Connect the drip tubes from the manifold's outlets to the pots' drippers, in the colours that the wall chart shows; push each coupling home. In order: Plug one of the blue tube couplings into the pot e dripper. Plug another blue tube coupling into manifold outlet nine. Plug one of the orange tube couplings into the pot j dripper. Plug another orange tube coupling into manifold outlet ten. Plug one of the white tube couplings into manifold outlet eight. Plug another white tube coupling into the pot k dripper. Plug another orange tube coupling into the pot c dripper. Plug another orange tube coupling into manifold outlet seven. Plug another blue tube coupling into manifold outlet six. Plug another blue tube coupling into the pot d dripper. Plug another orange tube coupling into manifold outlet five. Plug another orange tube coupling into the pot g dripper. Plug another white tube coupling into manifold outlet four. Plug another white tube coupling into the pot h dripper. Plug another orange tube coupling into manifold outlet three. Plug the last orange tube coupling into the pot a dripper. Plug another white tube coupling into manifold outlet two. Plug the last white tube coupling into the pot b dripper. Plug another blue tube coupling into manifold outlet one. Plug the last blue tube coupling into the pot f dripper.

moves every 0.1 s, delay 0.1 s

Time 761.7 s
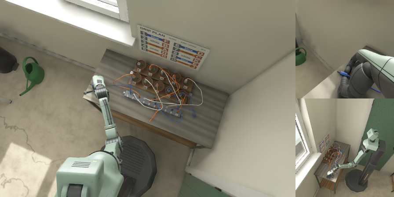C576 R398882374463593499498500600003t523540626i524572628m508553586r487548576e446842262

Rt500504500i501496500m500500496r500500497
R500499500t500504500m500500496r500500497
R500493500t500505500i501495499m500500496r500501497
R500485500r500501497
R500478500t500503500i500497499m500500497r500501497
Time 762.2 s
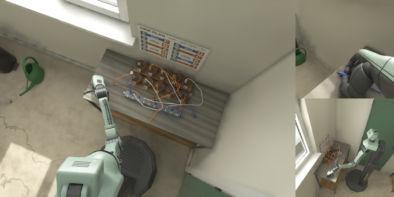C576 R398880374463593500499500600000t523543627i525570629m508553579r487549571e446842262

R500477500t500501500i500498500m500501497
R500480500r500501498
R500487500t500503499i500497499r500502499
Ri500496499
R500499500
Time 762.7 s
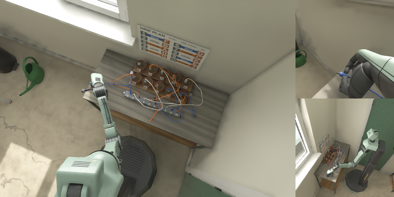C576 R398870374463593500499500600000t523543628i525570630m508554576r487551568e446842263

hold
Rt501504499
R500496500501501501500i501496498
R501489498503503502500t501505498
R503481496505506504500i501495498
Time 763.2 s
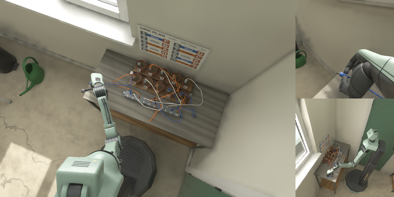C576 R398869374462592501500499600000t523543628i524569630m508554576r487552568e446842263

R504474495506509506500
R504468494507511507500t501506498
R505465493509511508500i501495497
R505463493510512509500t501507497i501493496
R506462494509512509500t501508496i501492496
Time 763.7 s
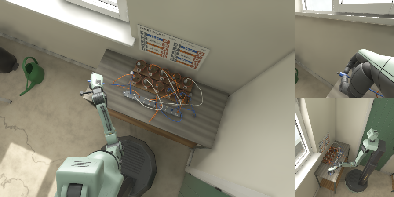C576 R400852371453585522519486597000t523543628i525569630m508554576r487552568e448844254

R507462493509512508500t501509496
R508462493510513508500t501510495i502490495
R509462493510512509500t501511495i502489494
R510461493510512509500
R511461493510512509500
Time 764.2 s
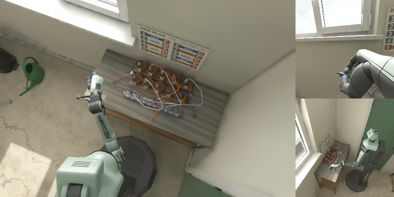C576 R404830369448570549545474585000t523544628i524569630m508554576r487552568e449845246

R512461493510512508500
R514461493510512508500
R515460493510512508500
R516461493510513507500
R517461494510513506500
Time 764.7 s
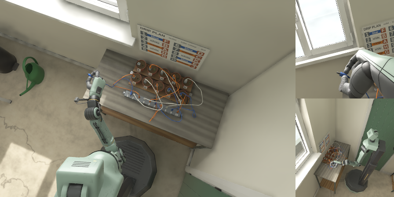C576 R412807365453550572568468566000t523544628i524569630m508554576r487552568e450846243

R518461495511512505500
R518462495511512505500
R519462494510513504500
R520462495510513502500
R520462496510513501500
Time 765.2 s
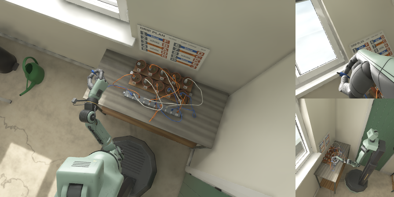C576 R423784363468530590584464541000t523544628i524569630m508554576r487552568e447845247

R520462496510513501500
R520461496509513501500
R520461496508513500500
R519461497507512499500
R519461498507512499500
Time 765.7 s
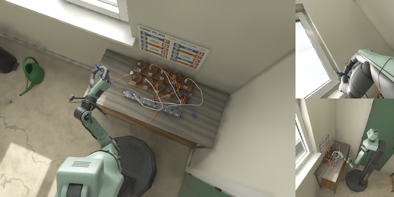C576 R436762361491514599591461514000t523544628i524569630m508554576r487552568e440842258

R519460498506511499500t501509496i502490495r499500499
R519460499505509498500t501511495i502489494
R519460499505509498500t501510496i502490495
R518459499504508498500t501506497i501493496m500500499
R517459499503507497500t501505498i501494497
